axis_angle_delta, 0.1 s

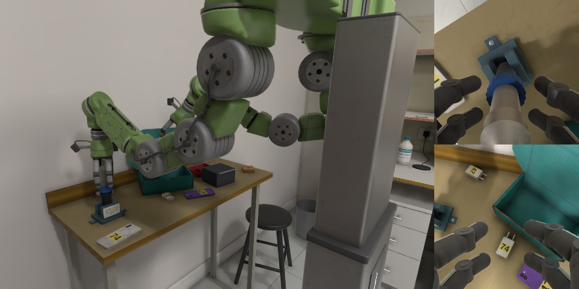R 555 -14 244, 55 15 -82, 26 -97 0, 35, tips 18 -26 147, 18 25 147, -18 26 147, -18 -25 146. L 606 226 133, 1 1 -100, 87 -50 0, 51, tips 20 34 146, 18 -33 146, -18 -32 146, -18 31 146. Base. Camera -245 622 492, 64 -73 -25, -75 -66 2

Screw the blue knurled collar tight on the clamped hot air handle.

right position: 0.0 0.0 0.0; gripper: 3.4; thumb: 0.0 0.0 0.0; index: 0.0 0.1 0.0; middle: 0.0 0.0 0.0; ring: 0.0 0.0 -0.1
left position: 0.0 0.0 2.3; rotation: 0.00 0.01 1.00 8.0; gripper: 7.4; thumb: -0.1 1.1 0.1; index: 0.0 -1.2 0.0; middle: 0.0 -1.3 0.0; ring: 0.0 1.3 0.0
base: 0.0 0.0 0.0
